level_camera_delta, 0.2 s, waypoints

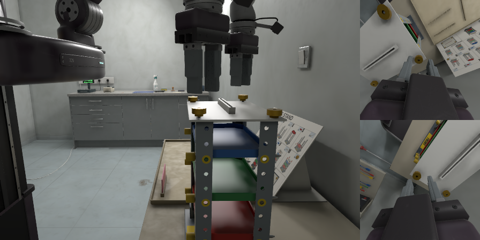R 43 27 441, 1 100 0, 70 -1 72, 40. L 167 30 672, 0 100 0, 69 0 72, 39. Base. Camera 444, 0 20 98, 100 1 0

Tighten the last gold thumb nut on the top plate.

R489500501499430500500 L500500500500474499500 B500500500
